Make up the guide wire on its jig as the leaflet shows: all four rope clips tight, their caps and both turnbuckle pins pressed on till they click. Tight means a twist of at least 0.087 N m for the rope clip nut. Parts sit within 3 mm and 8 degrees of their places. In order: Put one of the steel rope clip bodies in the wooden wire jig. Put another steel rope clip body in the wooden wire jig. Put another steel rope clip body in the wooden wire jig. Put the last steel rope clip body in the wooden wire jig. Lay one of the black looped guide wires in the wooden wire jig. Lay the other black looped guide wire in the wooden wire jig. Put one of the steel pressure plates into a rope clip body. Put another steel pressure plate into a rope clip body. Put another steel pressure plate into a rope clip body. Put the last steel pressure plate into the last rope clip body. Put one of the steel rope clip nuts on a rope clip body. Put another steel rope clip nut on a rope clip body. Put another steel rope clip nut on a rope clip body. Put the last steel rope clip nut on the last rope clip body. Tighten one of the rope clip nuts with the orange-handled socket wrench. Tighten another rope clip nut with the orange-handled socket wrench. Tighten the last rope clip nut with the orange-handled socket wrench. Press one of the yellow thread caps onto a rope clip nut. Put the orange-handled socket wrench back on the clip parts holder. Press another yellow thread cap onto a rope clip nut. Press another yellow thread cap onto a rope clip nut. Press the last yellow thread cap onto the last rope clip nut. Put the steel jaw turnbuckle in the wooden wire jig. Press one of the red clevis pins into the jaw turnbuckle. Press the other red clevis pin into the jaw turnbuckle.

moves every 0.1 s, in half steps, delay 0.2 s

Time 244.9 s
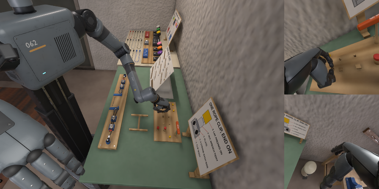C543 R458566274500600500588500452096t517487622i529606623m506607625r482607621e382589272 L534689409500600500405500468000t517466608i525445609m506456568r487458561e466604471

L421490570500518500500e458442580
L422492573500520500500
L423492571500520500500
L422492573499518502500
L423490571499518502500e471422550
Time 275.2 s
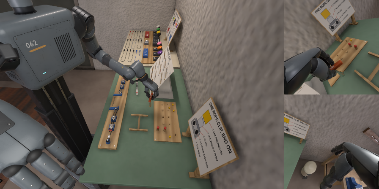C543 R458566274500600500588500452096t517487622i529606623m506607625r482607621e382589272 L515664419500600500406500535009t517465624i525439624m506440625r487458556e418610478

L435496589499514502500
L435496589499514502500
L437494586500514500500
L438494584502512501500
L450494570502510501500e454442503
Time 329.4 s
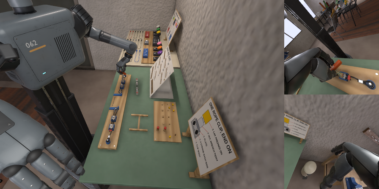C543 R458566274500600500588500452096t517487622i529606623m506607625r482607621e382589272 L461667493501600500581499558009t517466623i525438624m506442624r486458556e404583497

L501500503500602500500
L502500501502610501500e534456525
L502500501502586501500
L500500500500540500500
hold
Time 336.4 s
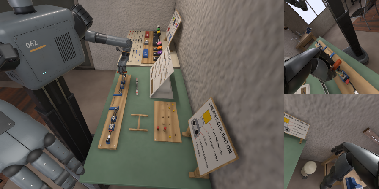C543 R458566274500600500588500452096t517487622i529606623m506607625r482607621e382589272 L461667493501600499532500595009t517467623i525439625m506445624r487458557e394588491

L499498502502532501500
L499498502500528500500
L500500500500520500500
L500498500500514500500
L499498502500514500500
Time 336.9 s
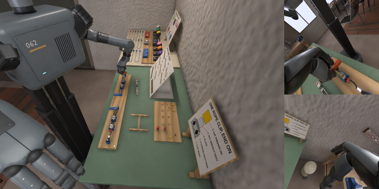C543 R459566274500600500588500452096t517487622i529606623m506607625r482607621e382589272 L461667493500600500552500585009t517467623i525439624m506445624r487458557e398586493

L499500502500514500500
L500500500500514500500
L500498500500524500500
L501498503502534501500
L501500503502540501500
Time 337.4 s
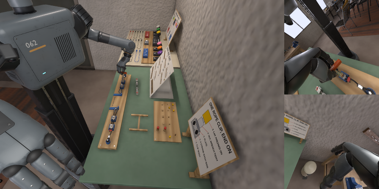C543 R458566273500600500588500452096t517487622i529606623m506607625r482607621e382589272 L461667493501600499562500578009t517467623i525439625m506445624r487458557e400585494

L501500503501538498500
L499498502500530500500
L499500502500520500500
L499500502500514500500
L499500502500512500500
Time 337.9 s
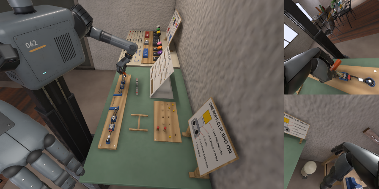C543 R458567273500600500588500452096t517487622i529606623m506607625r482607621e382589272 L461667493500600500583500556009t517467623i525439625m506445624r487458557e404583497

L499500502500514500500
L502500501502516501500
L502500501502526501500
L501500503500534500500
L501500503500538500500
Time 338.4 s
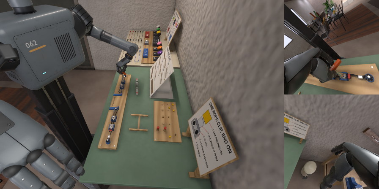C543 R458567273500600500588500452096t517487622i529606623m506607625r482607621e382589272 L461667493500600500591500541009t518467623i525438625m506445624r487458557e406581499

L501500503501540498500
L501500503501542498500
L501500503500542500500e509486508
L501500503500540500500
L501500503500540500500
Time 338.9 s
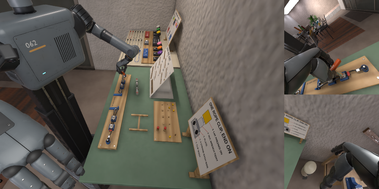C543 R458567273500600500588500452096t517487622i529606623m506607625r482607621e382589272 L461667493501600500600499505009t518467623i525438625m506446624r487458557e410577502

L501500503502542501500
L501500503500538500500
L502500504501524498500
hold
Lt500474490i499517494r500499500
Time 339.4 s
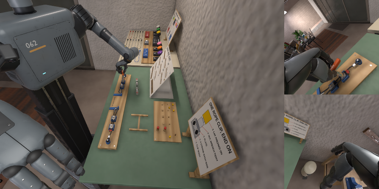C543 R458567273500600500588500452096t517487622i529606623m506607625r482607621e382589272 L461667494501600500597499474009t519467623i525438625m506446624r487458557e412572504

hold
L501500503500500500500
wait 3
Lt499477492i499515495m500509495
Lt499490497i500506498m500504498
Lt500501500i500499500m500499500
hold
Lt500501500i500498500m500498500
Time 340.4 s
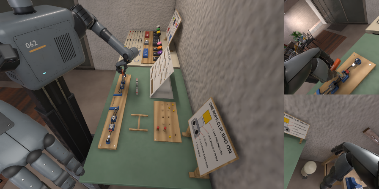C543 R458567273500600500588500452096t517487622i529606623m506607625r482607621e382589272 L461667494501600500596499474011t519469624i525437625m506446624r486457557e412572504

L500502500t500501500i500498500m500498500
Lt500503500i500496500m500495500
Lt499505499i500495499m500490500r500502504
Lt499503499r500503507
Lt499500500i500499500
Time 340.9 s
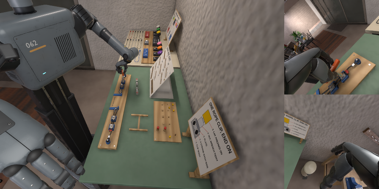C543 R458566274500600500588500452096t517487622i529606623m506607625r482607621e382589272 L461667494501600500596499474021t519473624i525432625m506440624r486457557e412572504

Lt499499500i500502500r500501505
Li500503500r500500504
hold
L500498500
L501496503
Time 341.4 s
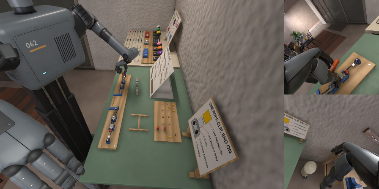C543 R458566274500600500588500452096t517487622i529606623m506607625r482607621e382589272 L461667494501600500596499473023t517473623i525433624m506434624r487460566e412572504

L501496503
hold
hold
L500500500500490500500t500501500m500498500
L500500500500480500500
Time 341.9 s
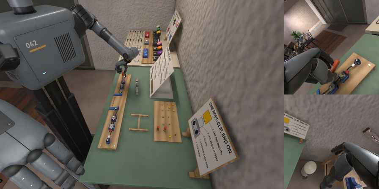C543 R458566274500600500588500452096t517487622i529606623m506607625r482607621e382589272 L461666494501600500596499474023t517473623i525433624m506434624r487460567e412572504

L498500499500472500500
L498500499500466500500
L499502497499464502500
L499502497497466501500
L499500497497466501500i500499500
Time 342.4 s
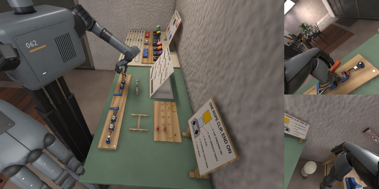C543 R458566274500600500588500452096t517487622i529606623m506607625r482607621e382589272 L461667494500600500600500500025t517474623i525433624m506432624r487460567e410576502

L499500497500466500500
L500502500500478500500
L500500500
hold
L500500500
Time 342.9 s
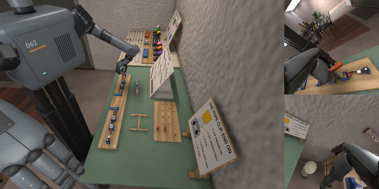C543 R458566274500600500588500452096t517487622i529606623m506607625r482607621e382589272 L461667493500600499597500522025t517474623i525432624m506432624r487460567e408579501

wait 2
Lt500498500i500502500m500502500
L500502500500498500500t500496500i500504500m500504500
hold
Lt500497500i500504500m500504500
Lt500497500i500504500m500504500
Li500504500m500504500
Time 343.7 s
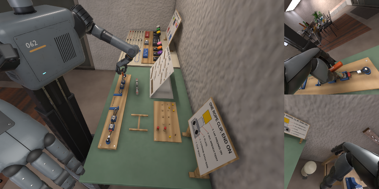C543 R458566274500600500588500452096t517487622i529606623m506607625r482607621e382589272 L461667493500600499597500523018t517470623i525436624m506436624r487460567e408579500

L500498500t499497500i500504500m500504500
L500496500t499497500i500504500m500504500
L500494500t500502500i500505500m500499500
L500492500t501497499i500501499m500501499
Lt501491497i500503498m500503498r500500498
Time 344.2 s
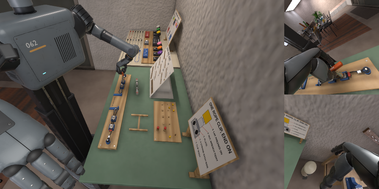C543 R458566274500600500588500452096t517487622i529606623m506607625r482607621e382589272 L461667493500600499597500523012t517469624i525441625m506440625r487460567e408579501

Lt501485496i500504498m500506498r500500497
Lt501486496i500506498m500506498
Lr500500497
Li499507498r500500497
hold
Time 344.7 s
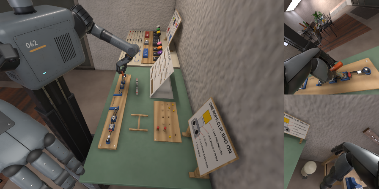C543 R458566274500600500588500452096t517487622i529606623m506607625r482607621e382589272 L461666493500600499597500523010t517466623i525440624m506441624r487460564e408578501

L500498500r500500497
L500486500
L500474500
L499472494500492500500m500506497r500499498
L497478486500484500500
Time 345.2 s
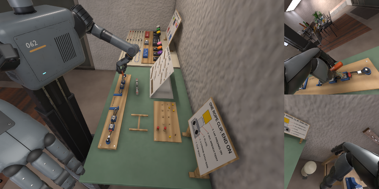C543 R458566274500600500588500452096t517487622i529606623m506607625r482607621e382589272 L461665493500600499597500523009t517467623i525441624m506441624r487460560e408578501

L498486484500474500500
L499492487500466500500r500499499
L500496490499462502500
L498498492499462502500
L500498490500464500500
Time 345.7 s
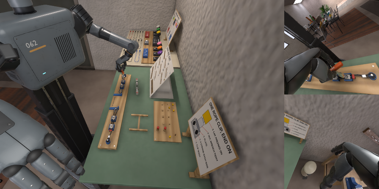C543 R458566274500600500588500452096t517487622i529606623m506607625r482607621e382589272 L461659490501600500590500544009t517467623i525441624m506441624r487458558e403579499

L500498490500464500500
L500498490500462500500
L498500489498462499500
L500500490500462500500
L500498490500462500500
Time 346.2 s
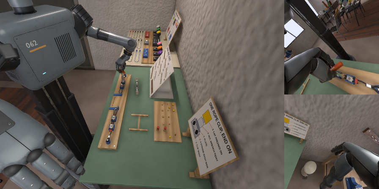C543 R458566274500600500588500452096t517487622i529606623m506607625r482607621e382589272 L460659488500600499572500570009t517467623i525441624m506441624r487458557e399582496

L500498490500462500500
L498500489500464500500e472514477
L498500489500464500500
L498500489500462500500
L500498490500462500500
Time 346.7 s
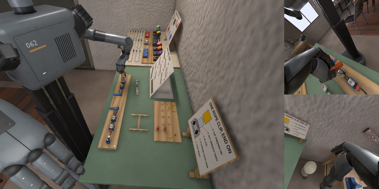C543 R458566274500600500588500452096t517487622i529606623m506607625r482607621e382589272 L460659485500600500543500590009t517467623i525441624m506441624r487458557e392585491

L500498490498462499500e471524461
L500500490498462499500e472536449
L499502487500464500500e472530452
L499500487503464499500e474524453
L501500488500462500500e474516456
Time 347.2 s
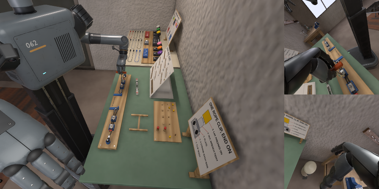C543 R458566274500600500588500452096t517487622i529606623m506607625r482607621e382589272 L460659482501600499505501600009t517467623i525441624m506441624r487458557e383592479

L500500490500462500500e476510460
L500502490500462500500
L500502490500464500500
L500500490500464500500
L498502489500464500500
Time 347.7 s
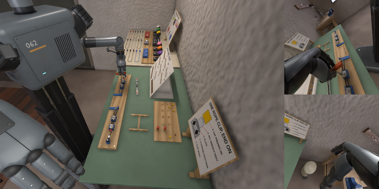C543 R458566274500600500588500452096t517487622i529606623m506607625r482607621e382589272 L460659479501600500470501595009t517467623i525441624m506441624r487458557e377595468

L499504487501464498500
L501508488501472498500
L500510490500482500500
hold
L500502500500498500500
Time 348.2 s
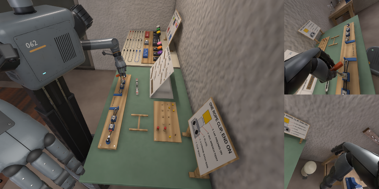C543 R458566273500600500588500452096t517487622i529606623m506607625r482607621e382589272 L460660476501600500443500582009t517467623i525441624m506441624r487458557e372596458

hold
hold
hold
hold
hold
hold
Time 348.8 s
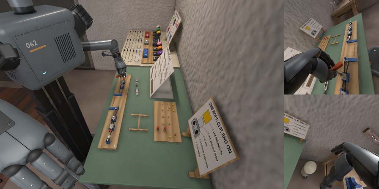C543 R458566274500600500588500452096t517487622i529606623m506607625r482607621e382589272 L460661476501600500441500581009t517467623i525441624m506441624r487458557e372596458

L500502500
L501504498
L502506497500502500500
L501506498
L500506500
L500504500
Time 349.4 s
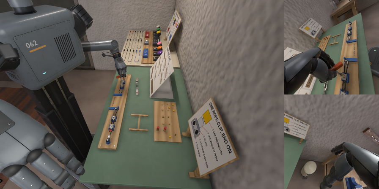C543 R458566274500600500588500452096t517487622i529606623m506607625r482607621e382589272 L460662476501600500442500581009t517467623i525441624m506441624r487458557e372596458

L500502500
L500502500
hold
L501502498
L500502500
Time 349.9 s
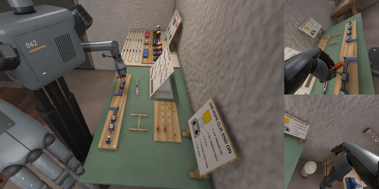C543 R458566274500600500588500452096t517487622i529606623m506607625r482607621e382589272 L460663476501600500442500581009t517467623i525441624m506441624r487458557e372596458

L500502500
L500504500
L498506499
L498506499
L500506500
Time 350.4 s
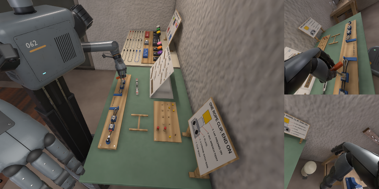C543 R458566274500600500588500452096t517487622i529606623m506607625r482607621e382589272 L460664475501600500442500581009t517467623i525441624m506441624r487458557e373597458

L500506500
L500506500
L500506500
hold
L500500500
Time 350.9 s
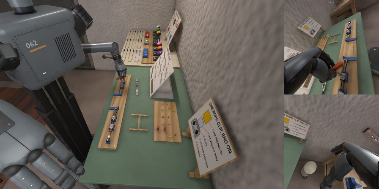C543 R458566274500600500588500452096t517487622i529606623m506607625r482607621e382589272 L460666475501600500442500581009t517467623i525441624m506441624r487458557e373597458

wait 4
L500500500
L500500500500502500500t501487496i499508497m500507497r500499499
L500502500500514500500t502484495i499509497m500508497
L500504500500532500500t502483494i499510496
L500504500500564500500m500508497
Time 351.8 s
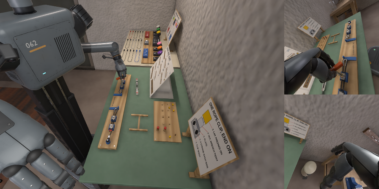C543 R458566273500600500588500452096t517487622i529606623m506607625r482607621e382589272 L460666475501600500443500582009t517467623i525441624m506441624r486457557e373597459

L502504501500594500500
L502504501500608500500
L502502501501610503500e570490581
L500502500501612503500
L500502500502610501500
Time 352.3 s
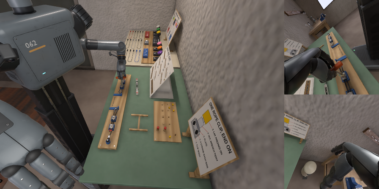C543 R458566274500600500588500452096t517487622i529606623m506607625r482607621e382589272 L460666475502600500514499599009t517467623i525441624m506442624r486457556e387594480

L500502500500612500500
L503502499500612500500e572462561
L503502502502610501500e577444564
L502502501502612501500e582432560
L502502501502610501500e585426550
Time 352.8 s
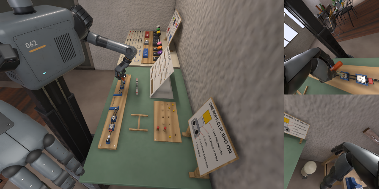C543 R458567273500600500588500452096t517487622i529606623m506607625r482607621e382589272 L460666475502600500592499539009t518467623i525441624m506442624r486457556e406585497

L502502501502610501500
L502502501502610501500
L501502498500606500500
L501502498500568500500
L500502500498526499500
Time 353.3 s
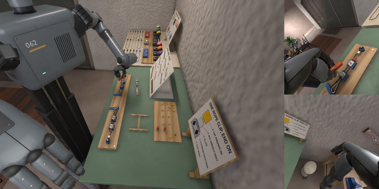C543 R458567273500600500588500452096t517487622i529606623m506607625r482607621e382589272 L460666476501600501581500441009t518467623i525441624m506442624r486457556e426567506

hold
hold
L500500500500500500500
Lt500483495
hold
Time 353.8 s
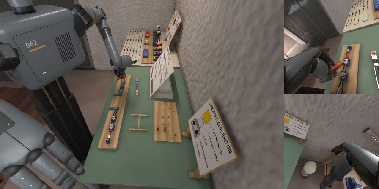C543 R458566274500600500588500452096t517487622i529606623m506607625r482607621e382589272 L460666476501600500566499425009t518467623i525441624m506442624r486457556e427565507

hold
hold
hold
L500500500
hold
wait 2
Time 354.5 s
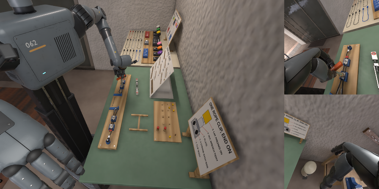C543 R458566274500600500588500452096t517487622i529606623m506607625r482607621e382589272 L460666476501600500566500425009t517467623i525441624m506442624r486457556e427565507

L500502500500486500500t500489497i500506498m500505498e507498500
L501502498500474500500t500498500i500501500m500501500e514496500
L503502499500476500500t500501500i500499500m500499500
L502502501500484500500t500501500i500498500m500499500
L500502500500490500500t500501500i500497500m500498500
L500496500500490500500t500502500i500497500m500498500
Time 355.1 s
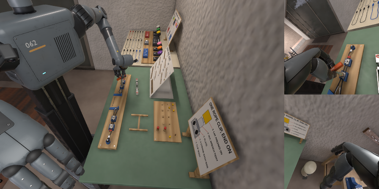C543 R458567273500600500588500452096t517487622i529606623m506607625r482607621e382589272 L460666476501600500576499435011t516468624i525441624m506441624r486457556e429564507

L500474500500486500500t501507499i501493500m500491499r500501503
L498456499500476500500t500507500i501493500m500491500r500502506
L498468499500448500500t500505500r500503507
L498490499498418499500r500501506
L500500500498404499500i500499500r500500504
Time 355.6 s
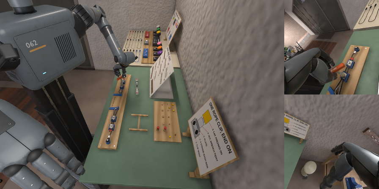C543 R458566274500600500588500452096t517487622i529606623m506607625r482607621e382589272 L460660476501600500587499451027t517475623i525433624m506432624r487459560e423564507

L500500500499402502500r500500503
L500500500499404502500e431550473
L498502499498402499500
L497502498498402499500
L498500499500404500500
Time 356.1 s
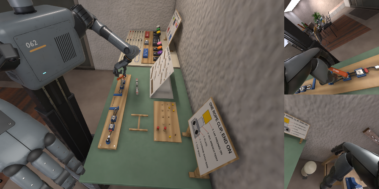C543 R459566274500600500588500452096t517487622i529606623m506607625r482607621e382589272 L460660475501600500593499537029t517476624i526431624m506430624r487460566e406576501

L500500500500404500500e425540447
L500500500498402499500e415566416
L500500500498404499500e420574393
L499500497500404500500e431562388
L499502497500404500500
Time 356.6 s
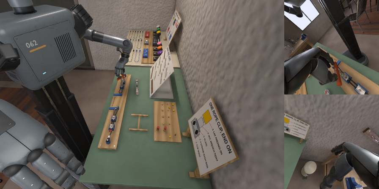C543 R459566274500600500588500452096t517487622i529606623m506607625r482607621e382589272 L460660475501600500527500596029t517476624i526431624m506430624r487460566e385589483

L498502499500404500500
L499502502500404500500
L502506501500408500500e447482428
L501524503500440500500e469480464
L499540504500474500500e491490496
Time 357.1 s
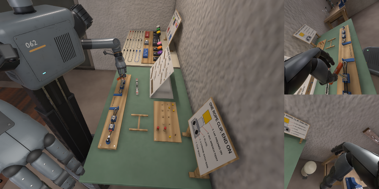C543 R458566274500600500588500452096t517487622i529606623m506607625r482607621e382589272 L460660475500600500440500580029t517476624i526431624m506430624r487460566e370593459

L499532504500492500500e498496506
L501514503e499496504
hold
hold
hold
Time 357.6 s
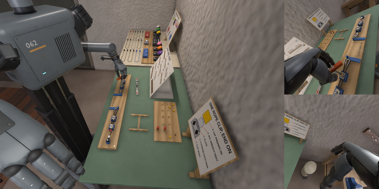C543 R459566274500600500588500452096t517487622i529606623m506607625r482607621e382589272 L460666476500600499425500566029t517476624i526431624m506430624r487460566e369591458

hold
Lt500494500i500503500m500505500
L500500500500502500500
L500500500500506500500i500503500m500505500
L500500500500512500500t500495500i500503500m500505500
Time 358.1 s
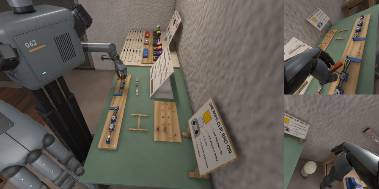C543 R458566274500600500588500452096t517487622i529606623m506607625r482607621e382589272 L460666476500600499425500566025t517474624i525432624m506432624r487460566e369591458

L500500500500518500500t500496500i500503500m500505500
L499500502500524500500t500496500i500503500m500505500
L499500502500530500500t500495500i500504500m500505500
L502500501498536499500t500499500m500505500
L500502500500540500500t500498499i500499500m500500499
